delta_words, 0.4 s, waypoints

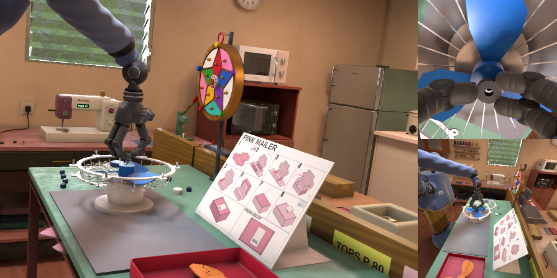R -217 311 1387, 0 100 0, -62 0 -79, 17, tips 0 -21 158, 15 18 160, -15 19 160. Base. Camera 1333, 2 16 99, 99 -10 0

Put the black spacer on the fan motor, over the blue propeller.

R down 17 near 1 close 2t500502499i500500499m500498500 B499501500
